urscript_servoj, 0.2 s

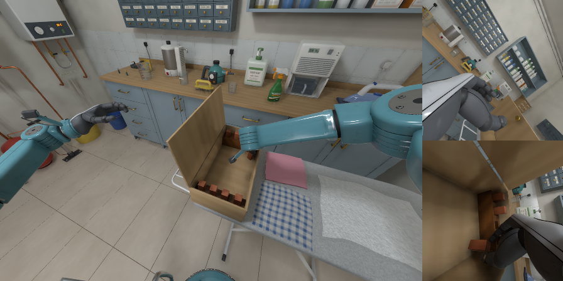R joints 105 15 -125 92 48 -67 71, 580 -128 943, 14 -48 -87, 96 28 0, 16, tips 15 25 124, 15 69 126, 6 43 74. L joints 24 58 -6 78 150 -60 9, 509 356 1147, -3 -99 13, -100 3 0, 47, tips 15 -16 124, 21 -78 126, 4 -78 125. Torso joints 336. Base. Head 6 43. Camera 141 8 1397, 73 7 -68, 10 -99 0
servoj([1.8324, 0.2536, -2.1823, 1.5982, 0.8345, -1.1732, 1.2310]) # right
rq_move(213) # right
set_thumb([0.015, 0.025, 0.124]) # right
set_index([0.015, 0.069, 0.126]) # right
set_middle([0.006, 0.043, 0.074]) # right
servoj([0.4269, 1.0090, -0.1094, 1.3676, 2.6172, -1.0548, 0.1566]) # left
rq_move(131) # left
set_thumb([0.015, -0.016, 0.124]) # left
set_index([0.021, -0.078, 0.126]) # left
set_middle([0.004, -0.078, 0.125]) # left
set_torso([0.336])
set_base([0.000, 0.000, 0.0000])
set_head([0.1007, 0.7516])

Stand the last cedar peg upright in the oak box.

servoj([1.8197, 0.2511, -2.1850, 1.5917, 0.8220, -1.1701, 1.2374]) # right
rq_move(212) # right
set_thumb([0.015, 0.025, 0.125]) # right
set_middle([0.006, 0.044, 0.074]) # right
set_thumb([0.016, -0.016, 0.124]) # left
set_index([0.021, -0.078, 0.125]) # left
set_middle([0.004, -0.077, 0.125]) # left
set_base([0.000, 0.000, -0.0002])
